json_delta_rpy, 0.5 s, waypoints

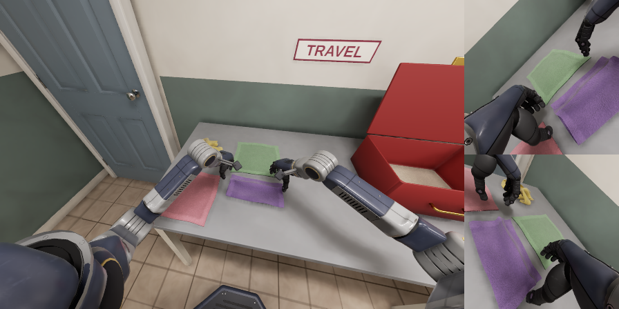R 550 -91 887, 3 2 -100, 88 48 3, 80, tips 15 -1 125, 21 94 125, 4 94 125, -13 95 122, -27 95 107. L 545 129 892, 4 -1 -100, -97 22 -4, 41, tips 15 -19 124, 21 -74 125, 4 -74 125, -13 -75 121, -28 -77 109. Base. Head 12 43. Camera 116 17 1406, 72 15 -68, 20 -98 0

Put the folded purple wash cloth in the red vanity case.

{"right": {"position": {"x": -9.7, "y": 56.0, "z": 2.8}, "rotation": {"roll": -0.7, "pitch": 0.4, "yaw": 33.7}, "thumb": {"thumb_x": 0.1, "thumb_y": 0.1, "thumb_z": 0.0}, "index": {"index_x": 0.1, "index_y": 0.3, "index_z": 0.0}, "middle": {"middle_x": 0.4, "middle_y": 1.0, "middle_z": -0.3}, "ring": {"ring_x": 0.0, "ring_y": 0.2, "ring_z": 0.0}, "little": {"little_x": -0.1, "little_y": 0.5, "little_z": -0.3}}, "left": {"position": {"x": -37.9, "y": 56.1, "z": 31.8}, "rotation": {"roll": -0.7, "pitch": -3.4, "yaw": -3.8}, "grip": 0.43, "thumb": {"thumb_x": -0.1, "thumb_y": 0.3, "thumb_z": -0.2}, "index": {"index_x": 0.0, "index_y": -0.3, "index_z": 0.1}, "middle": {"middle_x": 0.1, "middle_y": -0.6, "middle_z": 0.3}, "ring": {"ring_x": 0.1, "ring_y": 0.2, "ring_z": -0.1}, "little": {"little_x": -0.2, "little_y": 0.5, "little_z": 0.2}}}
